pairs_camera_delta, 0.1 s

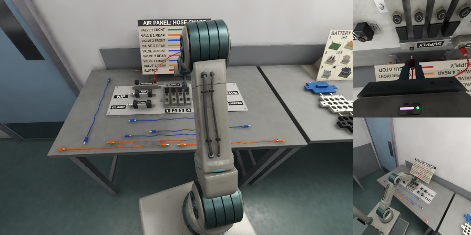R 40 -242 909, -2 -1 100, -100 4 -2, 13. Base. Camera 656, 0 -64 -77

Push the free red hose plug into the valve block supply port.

position x=-1 y=+4 z=+9 rotation rx=+0.0 ry=+0.0 rz=-0.3 grip=-13 | base forward=+0 left=+0 turn_left=+0.0
